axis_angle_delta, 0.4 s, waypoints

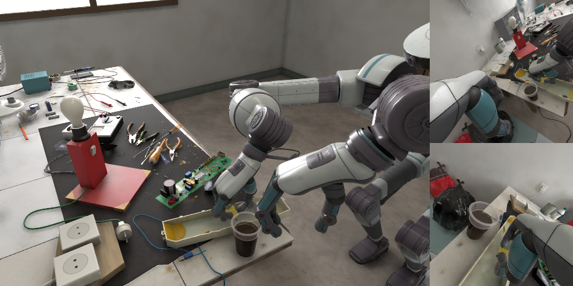R 852 -88 26, 0 0 -100, 100 -3 0, 6, tips 24 38 133, 27 74 136, 9 55 82. L 868 137 216, -1 1 -100, -81 59 1, 56, tips 21 -19 153, 30 -96 154, 5 -96 155. Camera 1165 380 603, -41 -74 -53, -86 50 -2

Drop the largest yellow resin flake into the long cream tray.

right position: 0.0 0.0 -0.6; rotation: 0.61 -0.78 0.18 0.2; gripper: 0.0; thumb: 0.0 0.3 -0.1; index: 0.1 -0.4 -0.1; middle: 0.0 0.0 0.2
left position: 0.0 -0.1 0.0; thumb: 0.1 0.0 0.0
